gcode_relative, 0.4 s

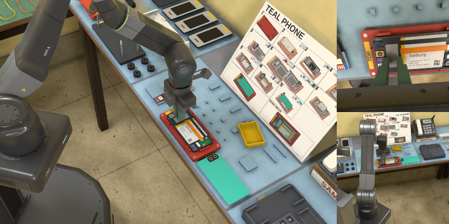R 516 185 41, 0 0 -100, 71 -71 0, 13. Base. Camera 696 -681 1087, -16 63 -76, 97 24 0

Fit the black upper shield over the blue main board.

G91 G1 X4.8 Y4.6 Z-4.0
